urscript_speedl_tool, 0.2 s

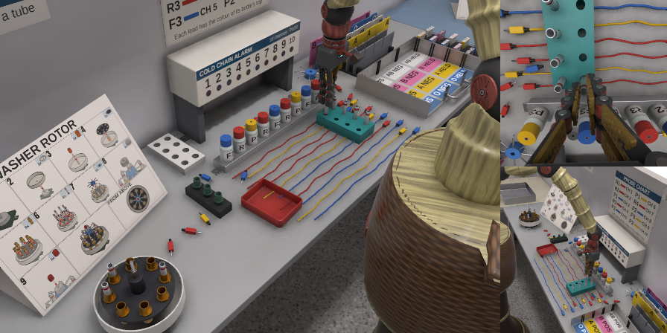R 232 778 1218, 1 100 1, -68 1 -73, 9. Base. Camera 871, 0 65 76, 100 0 0

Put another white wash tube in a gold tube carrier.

speedl(in_tool([0.017, 0.064, -0.152, 0.00, 0.00, 0.00]), a=5)
rq_move(255)
set_base([0.000, 0.000, 0.00])
